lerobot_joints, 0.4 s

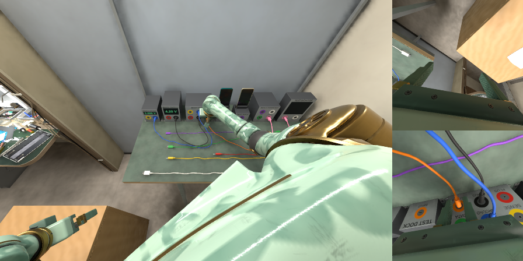R joints 20 31 -7 76 41 -85 65, 500 -478 52, 32 -26 -91, 63 78 0, 25. L joints -2 24 -11 130 59 -116 53, 373 239 144, 40 -9 -91, 19 98 -1, 110. Torso joints 430. Base. Head -40 51. Camera 97 -49 661, 48 -40 -78, -64 -77 0
{"right_j1.pos": 19.7, "right_j2.pos": 31.3, "right_j3.pos": -6.7, "right_j4.pos": 76.3, "right_j5.pos": 41.3, "right_j6.pos": -85.4, "right_j7.pos": 64.7, "right_grip.pos": 23, "left_j1.pos": -1.5, "left_j2.pos": 24.2, "left_j3.pos": -10.7, "left_j4.pos": 130.5, "left_j5.pos": 58.6, "left_j6.pos": -115.8, "left_j7.pos": 52.6, "left_grip.pos": 100, "t1.pos": 429.9, "forward.pos": 0.0, "left.pos": 0.0, "turn_left.pos": 0.0, "pan.pos": -39.6, "tilt.pos": 51.2}

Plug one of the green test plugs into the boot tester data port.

{"right_j1.pos": 13.6, "right_j2.pos": 31.7, "right_j3.pos": -0.8, "right_j4.pos": 94.0, "right_j5.pos": 48.2, "right_j6.pos": -102.8, "right_j7.pos": 74.1, "right_grip.pos": 23, "left_j1.pos": -1.5, "left_j2.pos": 24.2, "left_j3.pos": -10.7, "left_j4.pos": 130.5, "left_j5.pos": 58.6, "left_j6.pos": -115.9, "left_j7.pos": 52.6, "left_grip.pos": 100, "t1.pos": 430.0, "forward.pos": 0.1, "left.pos": -0.1, "turn_left.pos": 0.0, "pan.pos": -39.6, "tilt.pos": 51.2}
